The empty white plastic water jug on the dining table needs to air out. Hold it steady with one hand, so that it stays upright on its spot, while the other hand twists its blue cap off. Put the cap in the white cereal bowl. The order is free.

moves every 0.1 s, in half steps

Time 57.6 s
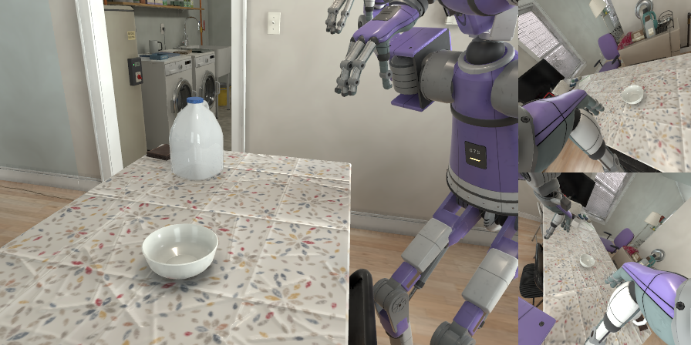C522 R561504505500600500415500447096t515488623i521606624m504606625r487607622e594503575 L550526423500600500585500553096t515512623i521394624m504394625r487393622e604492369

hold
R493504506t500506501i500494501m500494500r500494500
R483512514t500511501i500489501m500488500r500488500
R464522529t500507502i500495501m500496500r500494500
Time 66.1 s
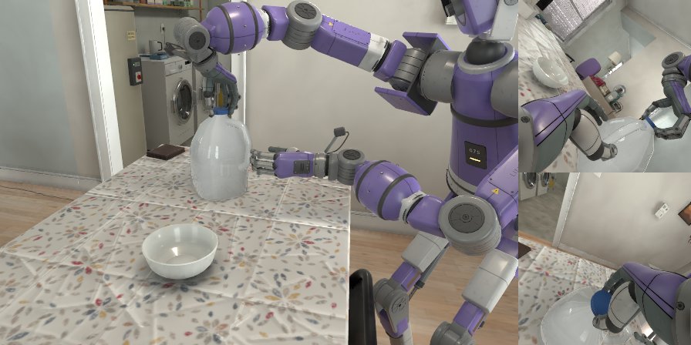C522 R474558503500600500560500580041t515519624i520575625m503574625r488567622e527503510 L506579478434505575575500566046t515483624i521423625m504423626r488423622e601586401

L492500510t500496500i500503500m500504499r500503500
L482500521500498500500t500495500i500505500m500506499r500505500
L469502534500496500500t500495500i500505500r500505500
L462504540498494500500t500496500i500505500m500505500r500505500e474488557
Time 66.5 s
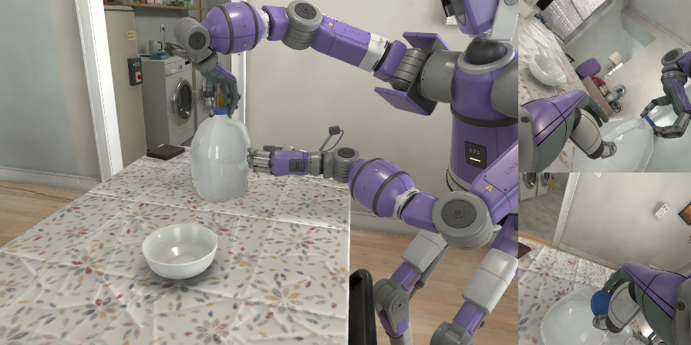C522 R474558503500600500560500580041t515519624i520575625m503574625r488567622e527503510 L502579482433505574574500567037t515479624i521427625m504428625r488427622e598586407

L462502541498492500500t500496500i500505500m500504500r500505500e475484559
L469500534500492500500t500496500i500505500m500504500r500505500e481486552
L479502523t500496500i500505500m500504500r500505500
L488502511t500496500i500505500m500504500r500505500
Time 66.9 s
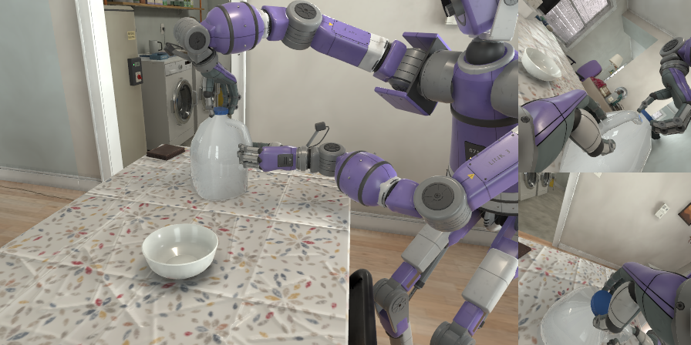C522 R474558503500600500560500580041t514519624i521575625m503574625r488567622e527503510 L495580489430505571571500570027t515475624i521433625m504433625r488432622e594583417

L493500506t500496500i500505500m500504500r500505500
Lt500495500i500505500m500504500r500505500
Lt500495500i500505500m500504500r500505500
L500500500t500495500i500505500m500504500r500505500
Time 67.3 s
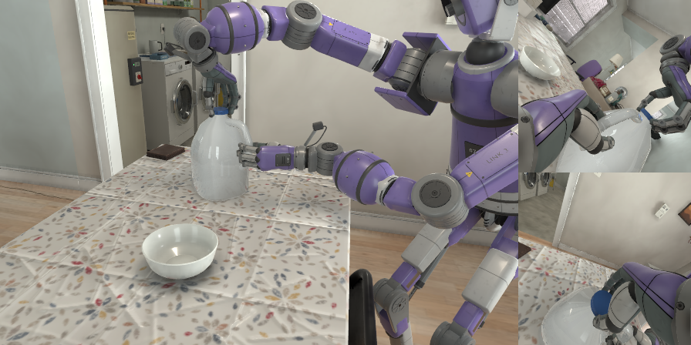C522 R474558503500600500560500580041t514519624i521575625m503574625r488567622e527503510 L494580490430505571571500570017t515470624i521439626m504438625r488438622e594582419

L498500500t500495500i500505500m500504500r500505500
L498500502t499495500i500506500m500504500r500506500
L498500502t499495500i500506500m500504500r500506500
Lt500495500i500506500m500505500r500506500
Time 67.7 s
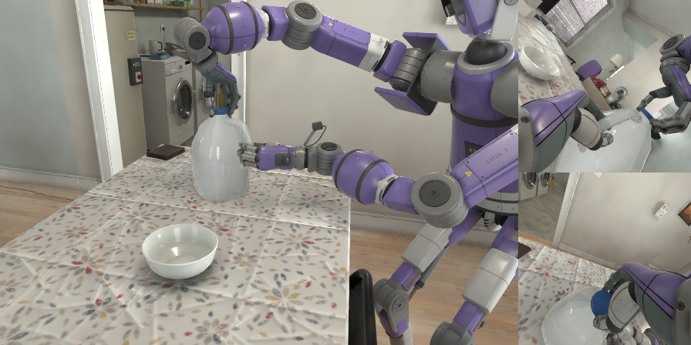C522 R474558503501600500560500580041t513519624i521575625m503574625r488567622e527503510 L494580491430505571571500570006t515464625i521445626m504443625r488445622e594582419

Lt500495500i500500499m500505500
L498500502t500500499i500500499m500505500
Lt501495498i500506498m500500499r500502499
Lt501490497i499509498m500500499r500504498
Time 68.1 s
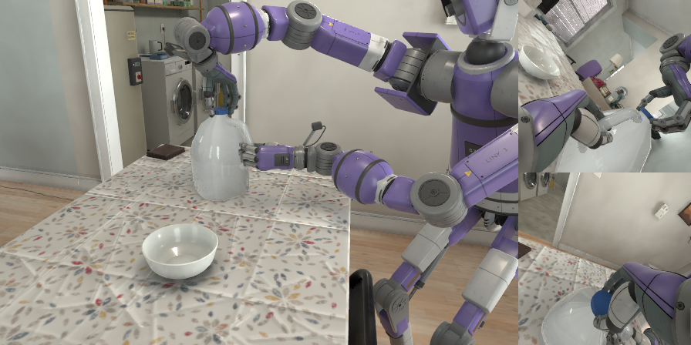C522 R474558503501600500560500580041t513519624i521575625m503574625r488567622e527503510 L493580491430505571571500570001t515463624i521446625m504448625r487447622e594582420

Lt502484494i499512496m500501498
Lt502482494i499513496m500503499r501503499
Lt502483494i499513495
R500504500500498500500 Lt501485495
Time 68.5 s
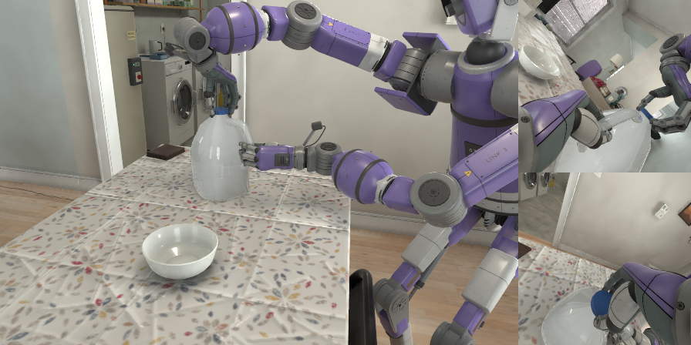C522 R474558503501600500560500580041t513519624i521575625m503574625r488567622e527503510 L493580491430505571571500570000t515460624i522445627m504449623r488449622e594582420

R500506500500494500500
R500506500498488500500e500504516
R498504500498484500500t505534490
R498504500500480500500e503506522
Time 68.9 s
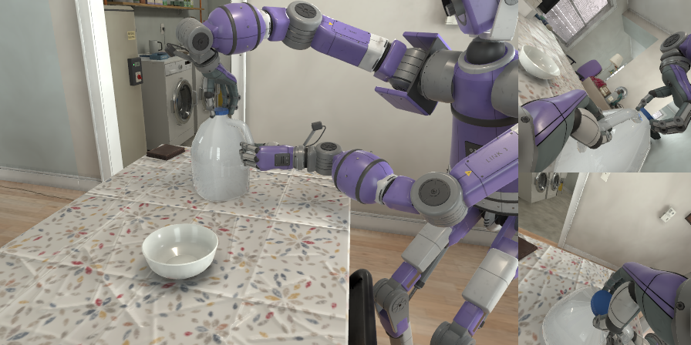C522 R474559503500600499553500585041t515518624i520575625m503574625r488567622e527503513 L494580491430505571571500570000t515460624i521448626m504450623r488449622e594582420

R498504500500476500500
R498504500500474500500
R498504500500470500500
R496506501500464500500t497535489i501476494m502489497e505506532
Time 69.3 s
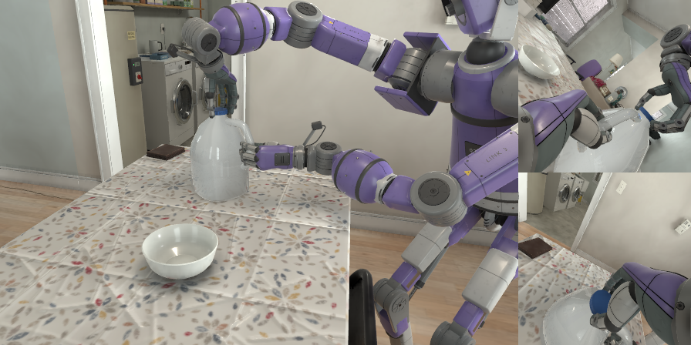C522 R474559503501600500537500593040t520518624i519575625m503572625r488567622e528502517 L493580491430505571571500570000t515461624i521448626m504450623r488449622e593582420

R496504501500456500500
R496504501500442500500t493535489m502491498e511506547
R496504499500426500500t490535489e514516560
R496504499500408500500e520530579
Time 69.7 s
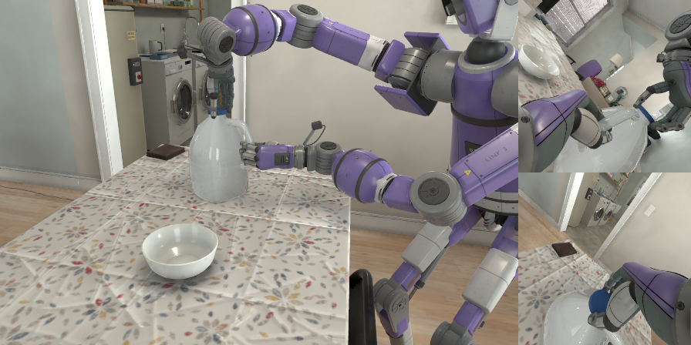C522 R474559502501600500498500600040t523518624i521575625m503571625r488567622e530504526 L493580491430505571571500570000t515461624i521448626m504450623r488449622e593582420

R498502498498394500500t489535488e527540590
R499502496498390500500t497535489i499477494m502489496e533548591 L502500498500500500500t503484494r500501500
R501502496500390500500t503534490m501487496e539556588
R503502495500390500500
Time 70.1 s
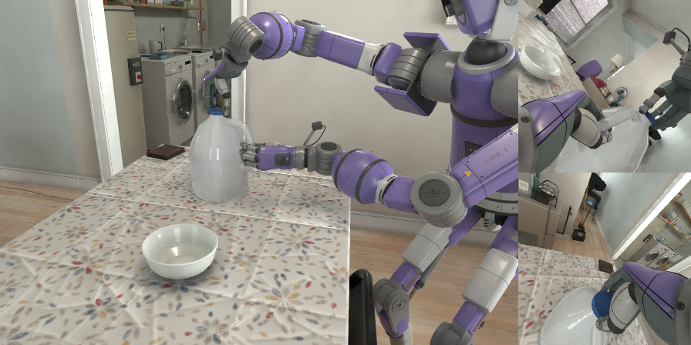C522 R474558501501600500428501569041t508518624i522574625m505575626r488567622e537514544 L494580491429505571571500571000t515460624i521448626m504450623r488449622e594582420

R505502497498392500500t508534490i498478494m500486496
R506502499498388500500
R508502498498390500500
R506502499498404500500
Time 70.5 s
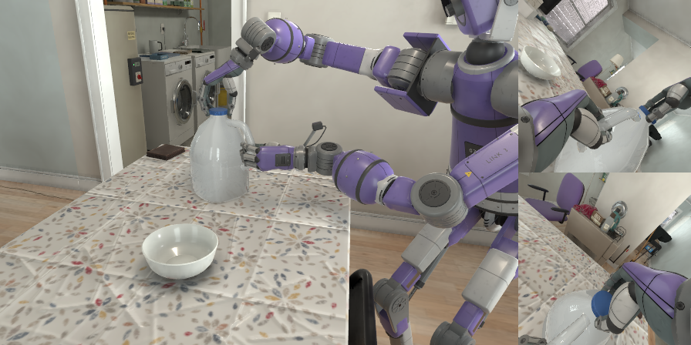C522 R474558501500600500400500498041t511518624i521575625m504575626r488567622e547523558 L494580491429505571571500571000t515460624i521448626m504450623r488450622e594582419

R506502499498420500500t507534490
R504502499498442500500
R504502499498464498500
R504502499500482498500
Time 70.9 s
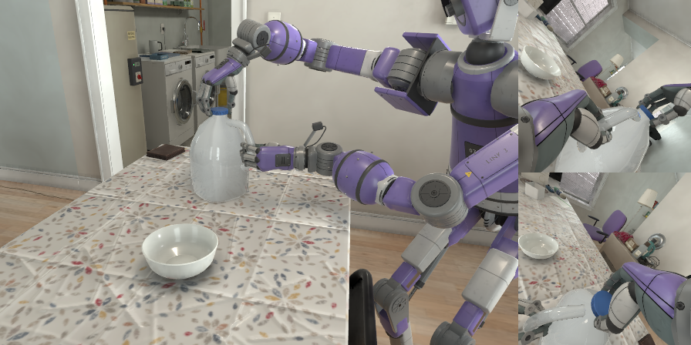C522 R475558501500600499410499456041t512518624i521575625m504574625r488567622e551525561 L494580491429505571571500571000t515460623i521448626m504450623r488450622e594583419

hold
Li499513495
Rt507535489
Rt505527493i499483496m501490497
R502500498500498498500t502509499i500494499m500497499
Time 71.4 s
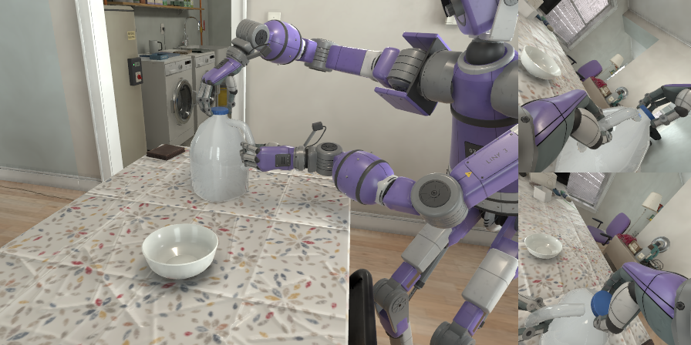C522 R475558501500600500412499453042t513518624i521575625m504574625r488567622e551526561 L494580490429505571571500571000t515461624i522449626m504450623r488450622e594583419

R501496496t500499500i500501500m500501500r500501500
R501496496500498498500t500499500i500501500m500501500r500502500
Rt500499500i500502500m500502500r500503500
R500500498500506500500t500498500i500502500m500502500r500503500
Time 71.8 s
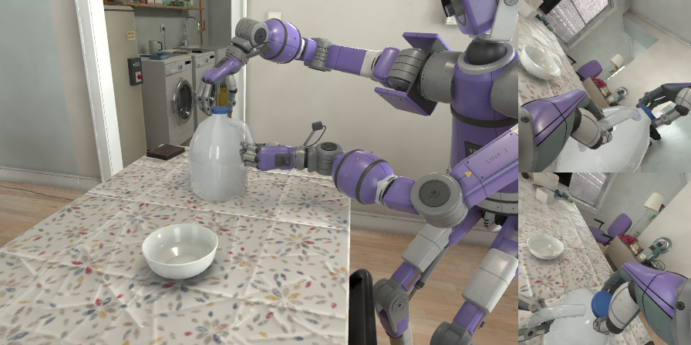C522 R475557500500600499412500452047t512515624i521577625m504577625r488570622e550525561 L494580491429505571571500571000t515460624i523448626m504450623r488449622e594582420

R498500498500516500500t501494500i500505500m500505500r500507500
R498500500500536500500t502489500i500510500m500511500r500516500
R498500500502556500500t503491500i500508500m500508500r500513500
R496500501502580500500t502496500i500504500r500510500 L500500500
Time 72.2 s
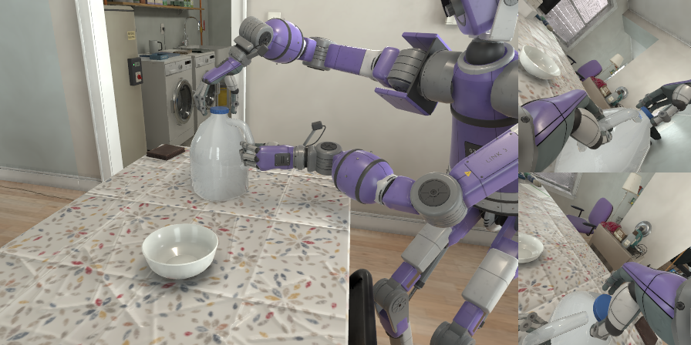C522 R474557500501600500402501482065t514505624i521586625m504586626r488584622e549524560 L494580491430505571571500571000t515460624i523448626m504450623r488449622e594582420

R496500501500598500500t501501500
R496500501500608500500
R497500503502608500500t500502500
R497500505502610500500 Lt504484495i497514494
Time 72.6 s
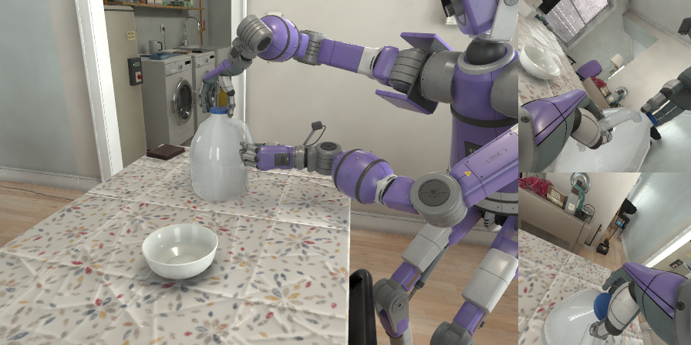C522 R474557501500600499418501557064t515507624i521586625m504586626r488586622e540519550 L494580491430505571571500571000t515460624i523448626m504450623r488449622e594582420

R497500505502608500500e451466419
R499500504502608500500
R501500504502610500500e463460412
R503504503502610498500e473448408
